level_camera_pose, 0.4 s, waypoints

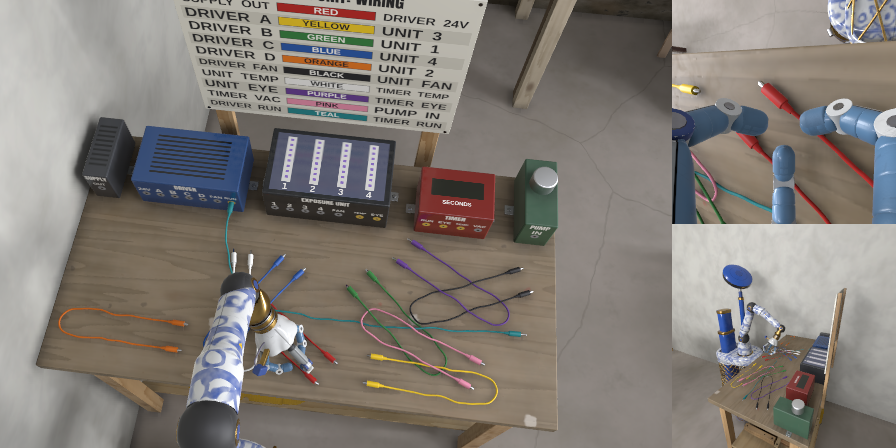R -71 1445 330, 43 82 -37, -63 57 53, 27, tips 0 -22 133, 19 11 133, -18 11 133. Base. Camera 1478, 0 91 42, 100 0 0
R482861332543582463437557553027t500500500i500500500m500500500 B500500500

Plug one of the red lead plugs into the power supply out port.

R486866328544582463437557553027m501500500
